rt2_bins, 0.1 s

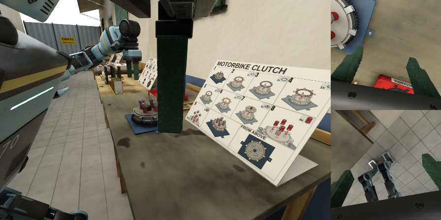R 398 -338 253, 0 0 -100, -35 -94 0, 110. L 402 390 181, 0 0 -100, -37 93 0, 70. Base. Camera 389 -398 307, 21 91 -36, 98 -22 1

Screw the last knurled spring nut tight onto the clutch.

0 128 128 128 128 128 128 0 122 136 131 128 128 128 92 128 128 128
